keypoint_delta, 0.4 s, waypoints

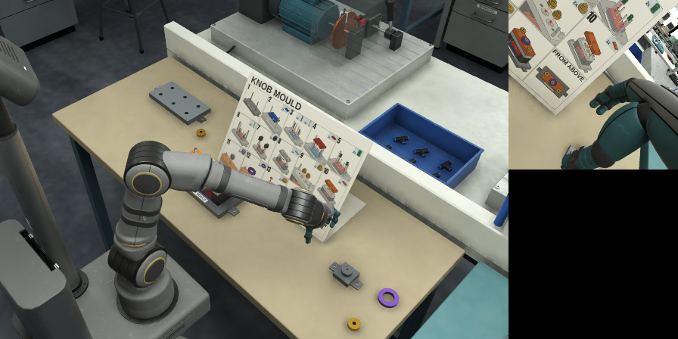R 162 1031 807, 0 100 0, 72 0 70, 65, tips 13 1 104, 18 79 106, 4 78 106. Base. Camera 1151, 0 71 70, 100 0 0

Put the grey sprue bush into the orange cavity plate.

R498500502498499496504499502t500499501i500500500m500500500 B500483500
